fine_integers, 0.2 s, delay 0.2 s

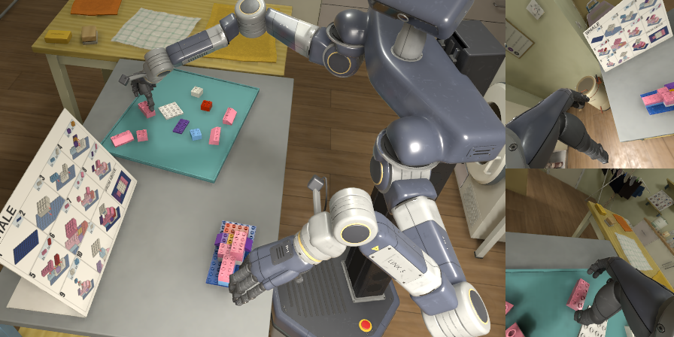R 658 -405 63, 0 0 -100, 48 -88 0, 75, tips 15 1 124, 24 92 125, 6 91 125, -10 40 66, -22 39 60. L 391 404 281, 0 0 -100, -100 0 0, 96, tips 15 12 123, 21 -106 124, 4 -106 125, -13 -107 122, -28 -104 102. Base. Camera 508 794 1034, -13 -66 -74, -99 13 5
65801,-40527,6278,30418,7743,1,7521,1532,123,12412,2404,9156,12529,618,9132,12496,-996,4006,6599,-2159,3877,5954,39076,40408,28075,22193,-22182,-10,9600,1507,1204,12307,2107,-10568,12423,401,-10621,12530,-1251,-10689,12154,-2811,-10437,10222,0,0,0

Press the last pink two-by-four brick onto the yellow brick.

65764,-40408,5220,30418,7744,-2,7534,1539,131,12415,2410,9173,12528,611,9172,12477,-1002,4035,6575,-2105,3888,5890,39064,40414,28074,22185,-22174,-6,9600,1507,1204,12307,2107,-10568,12423,400,-10621,12530,-1251,-10689,12155,-2811,-10437,10222,0,0,1
